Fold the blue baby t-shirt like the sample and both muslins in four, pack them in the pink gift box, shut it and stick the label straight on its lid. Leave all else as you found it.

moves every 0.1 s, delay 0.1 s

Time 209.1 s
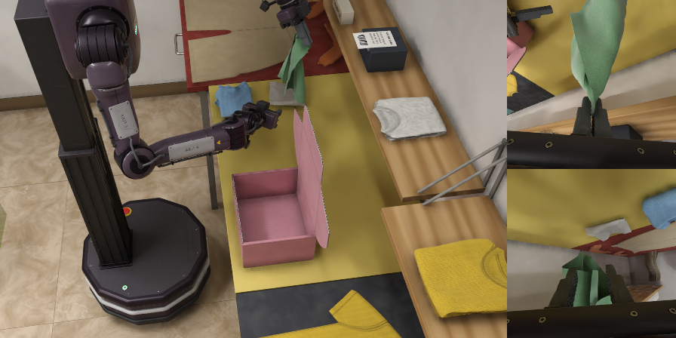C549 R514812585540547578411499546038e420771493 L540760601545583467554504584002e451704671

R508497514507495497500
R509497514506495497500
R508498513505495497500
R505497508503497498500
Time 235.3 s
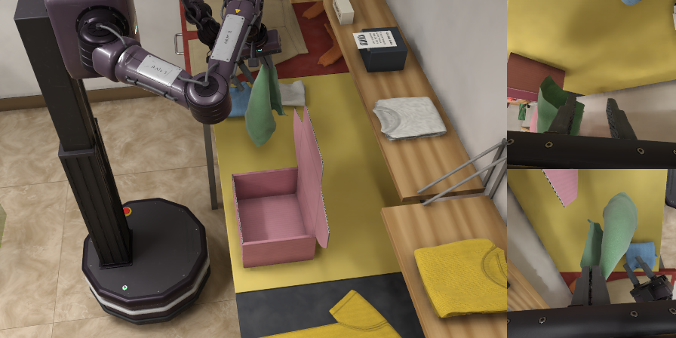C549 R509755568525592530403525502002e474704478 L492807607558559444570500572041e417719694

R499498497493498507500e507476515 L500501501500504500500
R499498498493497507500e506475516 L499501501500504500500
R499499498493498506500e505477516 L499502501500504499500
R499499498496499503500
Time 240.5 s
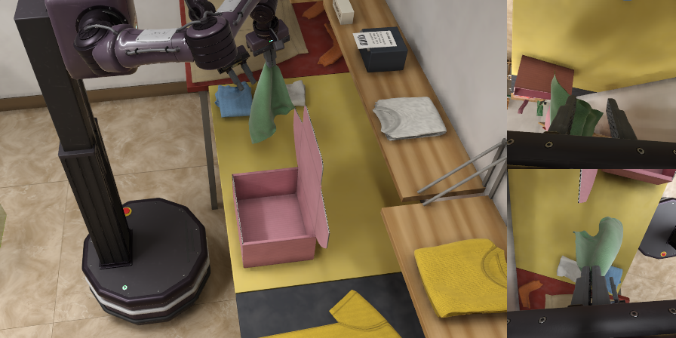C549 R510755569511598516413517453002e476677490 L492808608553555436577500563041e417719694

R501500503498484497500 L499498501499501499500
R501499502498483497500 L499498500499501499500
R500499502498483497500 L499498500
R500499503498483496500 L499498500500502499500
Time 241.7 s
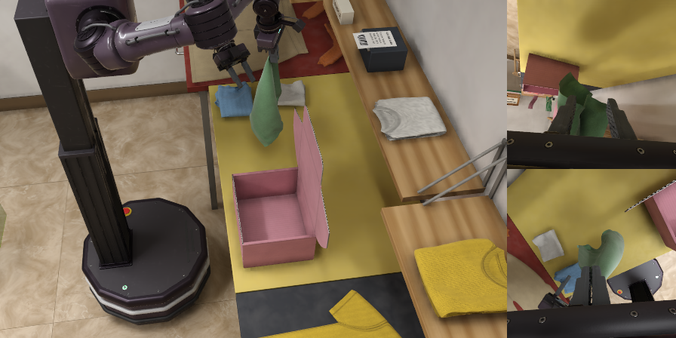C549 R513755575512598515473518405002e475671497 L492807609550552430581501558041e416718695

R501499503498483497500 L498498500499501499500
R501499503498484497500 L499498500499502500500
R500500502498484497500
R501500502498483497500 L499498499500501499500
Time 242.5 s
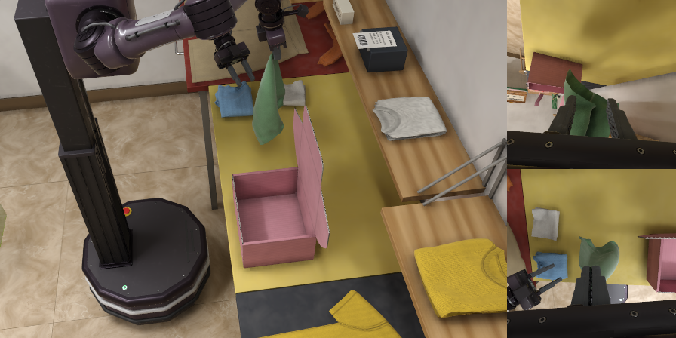C549 R515755578513598515524512404002e475668501 L491806610547550427584500555041e415718695

R501499502498483497500 L499498500
R501499502498483497500 L498498500500501500500
R501499502498483497500 L498498499499502500500
R500499502498484497500 L499498499499502499500
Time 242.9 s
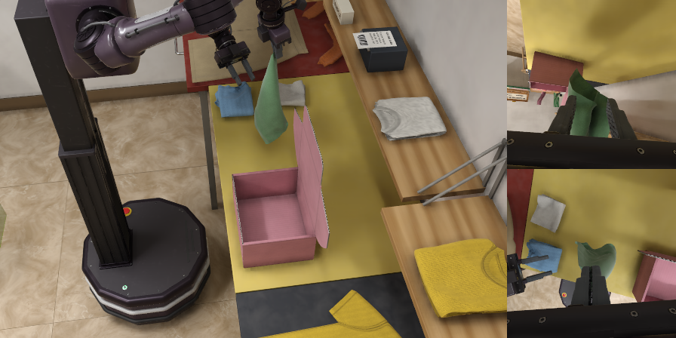C549 R516755580513598515549507413002e475666503 L491805610547549426584500554041e415717695

R500499503498484497500 L499498500
R501499503498483497500 L498498500500501499500
R501500502498484497500 L498499500499501500500
R500500501499490498500 L499499500499501500500
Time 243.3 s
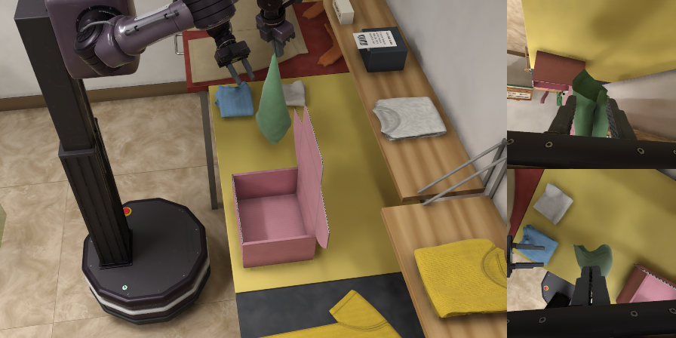C549 R517755581514598515569501428002e474665506 L491805611546547425586500552041e415717695

hold
hold
hold
R498499498
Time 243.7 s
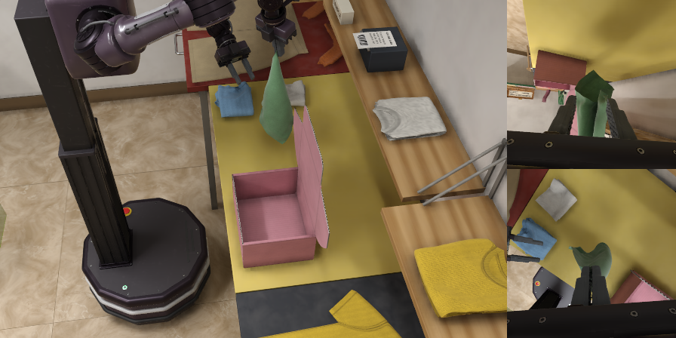C549 R517755582514598515575500434002e474665506 L491805611545547424586501551041e415717695

hold
hold
hold
hold
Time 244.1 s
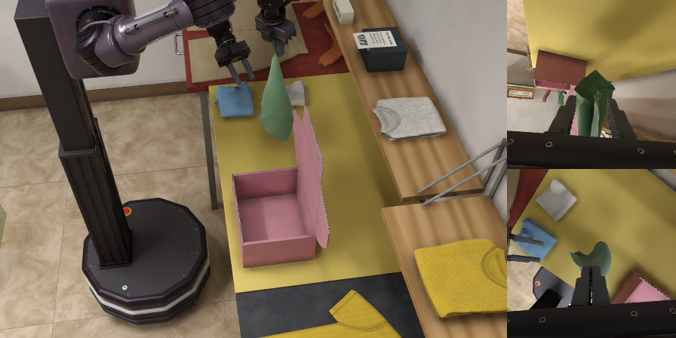C549 R517755582514598515575500434002e474665506 L491805611545547424586501551041e415717695

hold
hold
hold
hold
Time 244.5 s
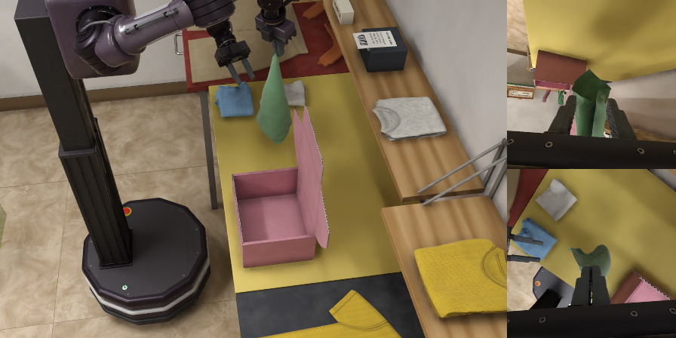C549 R517755582514598515575500434002e474665506 L491805611545547424586501551041e415717695

hold
hold
hold
hold
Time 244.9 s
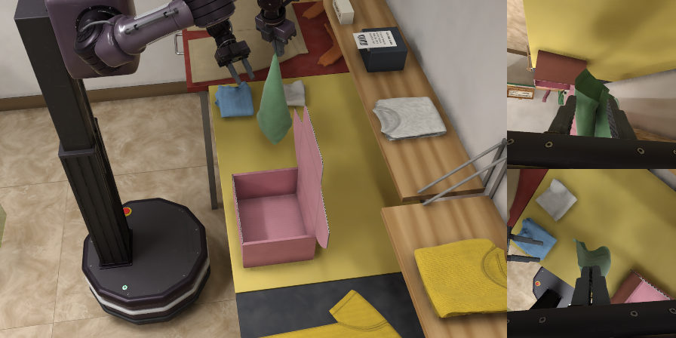C549 R517755582514598515575500434002e474665506 L491805611545547424586501551041e415717695

hold
hold
hold
hold
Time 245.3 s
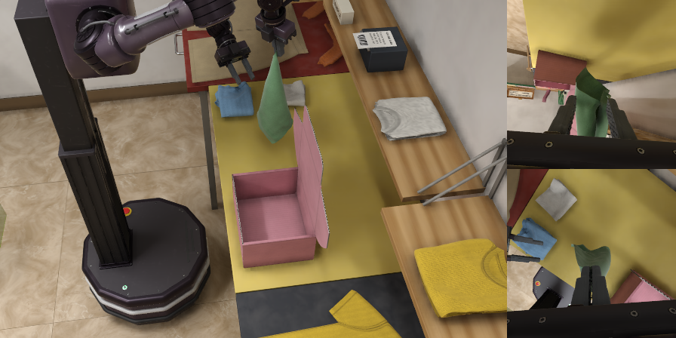C549 R517755582514598515575500434002e474665506 L491805611545547424586501551041e415717695

hold
hold
hold
hold
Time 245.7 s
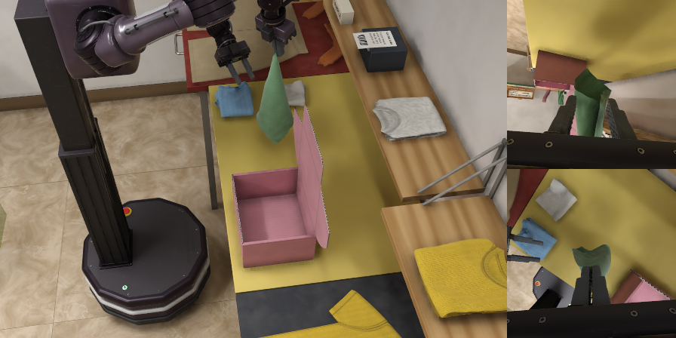C549 R517755582514598515575500434002e474665506 L491805611545547424586501551041e415717695

hold
hold
hold
hold
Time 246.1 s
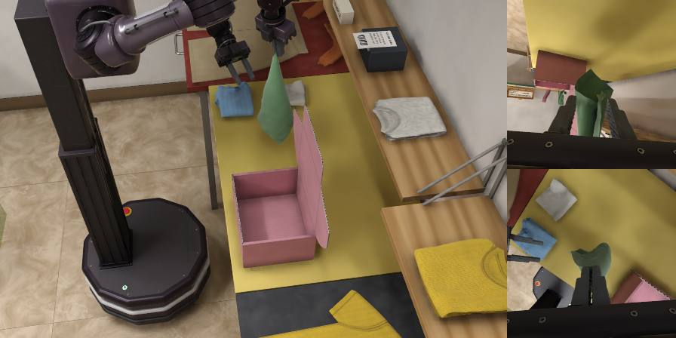C549 R517755582514598515575500434002e474665506 L491805611545547424586501551041e415717695

hold
hold
hold
hold
hold
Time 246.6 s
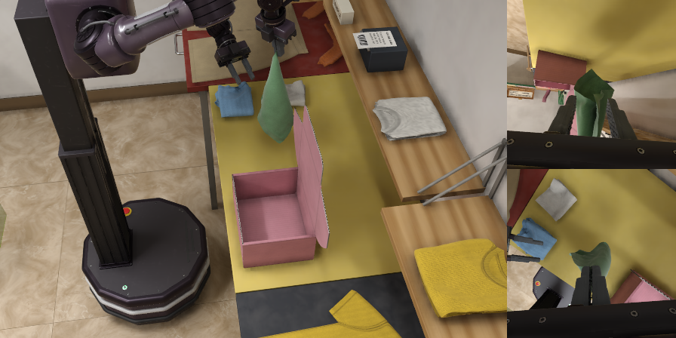C549 R517755582514598515575500434002e474665506 L491805611545547424586501551041e415717695

hold
hold
hold
hold
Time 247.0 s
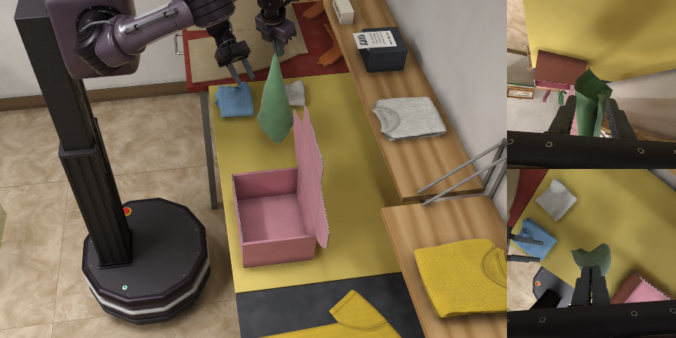C549 R517755582514598515575500434002e474665506 L491805611545547424586501551041e415717695

hold
hold
hold
hold
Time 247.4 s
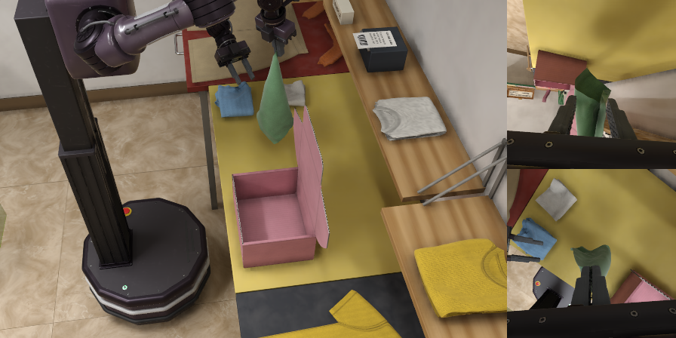C549 R517755582514598515575500434002e474665506 L491805611545547424586501551041e415717695

hold
hold
hold
L504500495500498499497
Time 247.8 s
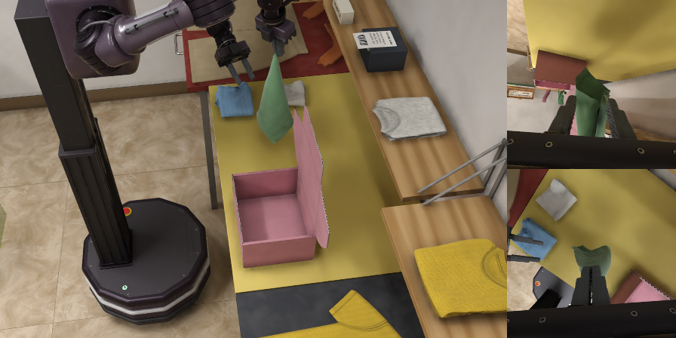C549 R517755582514598515575500434002e474665506 L491805611545547424586501551041e415717695

L510500490499495499500
L512500488499494499500
L512500489499494499496
L511500489499495499500
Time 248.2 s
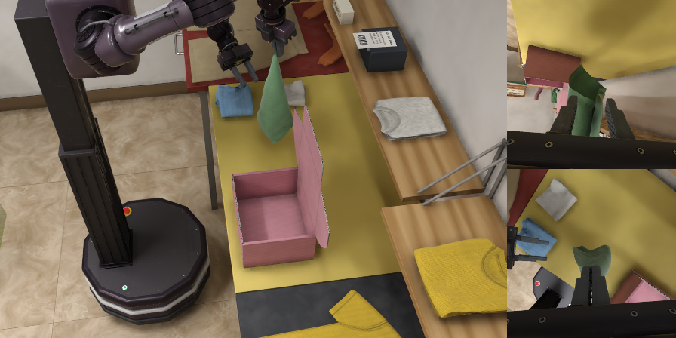C549 R517755582514598515575500434002e474665506 L495805607550545426582500557034e417720694

L511500489499494499500
L511499489499494498500e512507492
L511500489499494498497
L512500489499494499500
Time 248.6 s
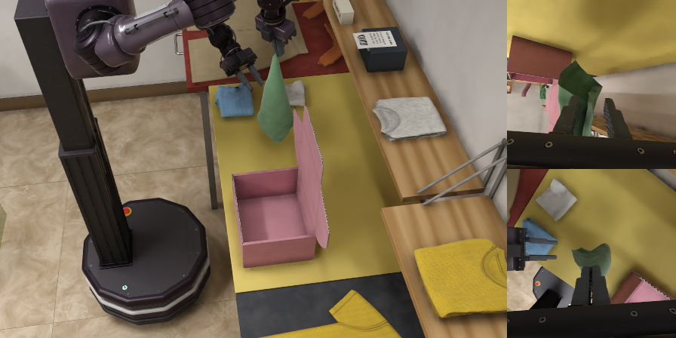C549 R517755582514598515575500434002e474664506 L501805603557543430577500563031e420723691

L510500489499495499500
L506499494
L501500497
hold
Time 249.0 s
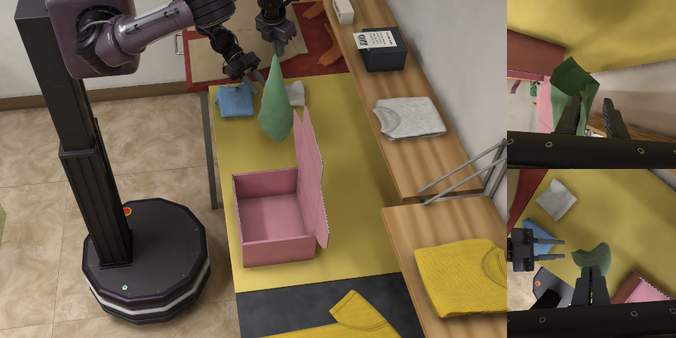C549 R517755582514598516575500434002e474664506 L505806600562541433574500568031e423726688

hold
hold
hold
hold
hold
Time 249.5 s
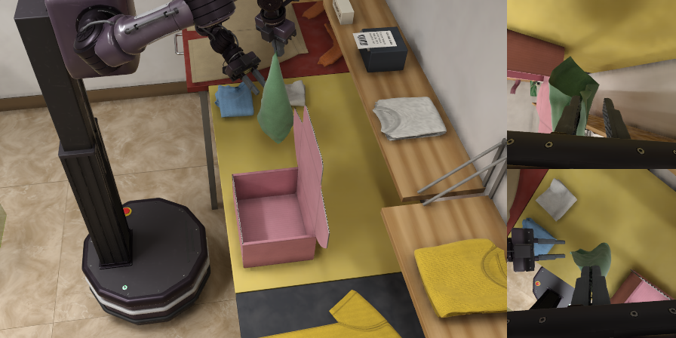C549 R517755582514598515575500434002e474664506 L504806600562541433574500568031e423726688

hold
hold
hold
hold
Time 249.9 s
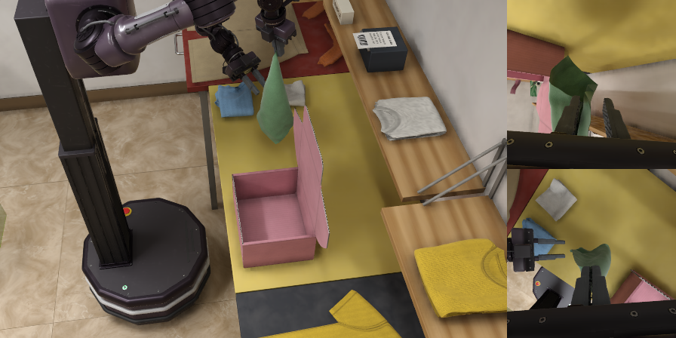C549 R517755582514598515575500434002e474664506 L504806600562541433574500568031e423726688

hold
hold
hold
L499499499
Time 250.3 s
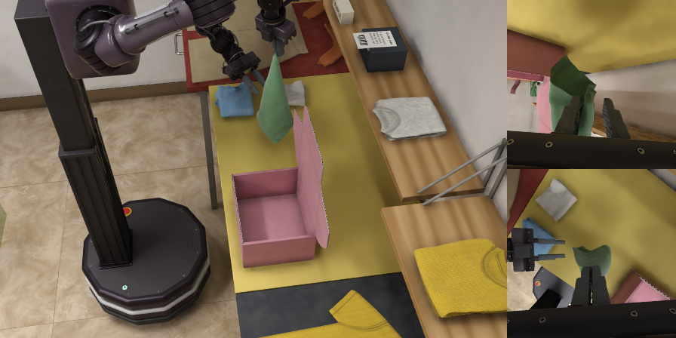C549 R517755582514598515575500434002e474664506 L504806600562541433574500568031e423726688

hold
hold
hold
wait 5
L499499499
